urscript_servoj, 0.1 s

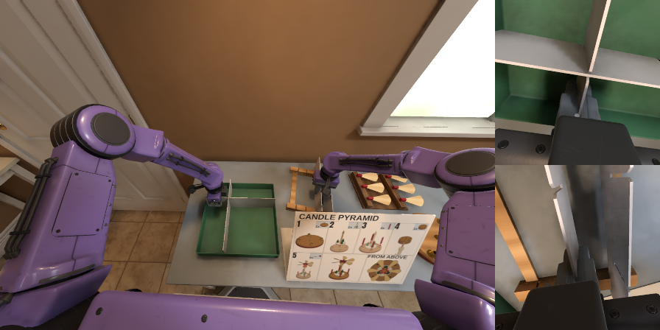R joints 109 34 29 83 -46 -53 52, 545 -306 68, 0 0 -100, -19 -98 0, 6. L joints 116 9 23 100 -46 -35 -26, 469 152 60, 0 0 -100, -100 -2 0, 6. Torso joints 832. Base. Camera 128 4 743, 64 3 -77, 5 -100 0
servoj([1.8979, 0.5982, 0.5017, 1.4495, -0.8057, -0.9175, 0.9083]) # right
rq_move(240) # right
servoj([2.0280, 0.1655, 0.3937, 1.7488, -0.8078, -0.6129, -0.4581]) # left
rq_move(240) # left
set_torso([0.832])
set_base([0.000, 0.000, 0.0000])

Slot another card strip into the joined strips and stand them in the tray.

servoj([1.9878, 0.6190, 0.4894, 1.5025, -0.7770, -0.9738, 0.9260]) # right
rq_move(255) # right
servoj([2.1221, 0.2209, 0.4314, 1.8073, -0.7720, -0.7017, -0.4491]) # left
rq_move(255) # left
set_base([0.000, 0.000, 0.0001])
